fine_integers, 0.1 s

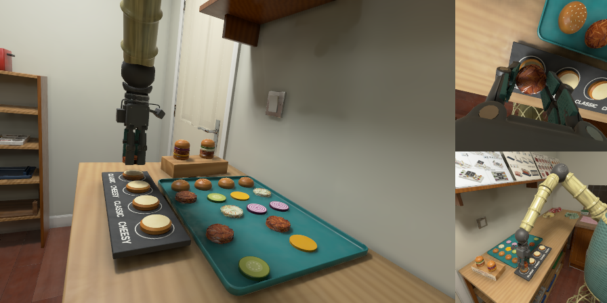R 568 165 93, 0 0 -100, -6 -100 0, 51. Base. Camera 415 -539 285, 54 81 -21, 84 -53 14
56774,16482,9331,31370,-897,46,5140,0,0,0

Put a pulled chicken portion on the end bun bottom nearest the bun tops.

56890,16459,8616,31382,-895,37,4872,16,1,-1
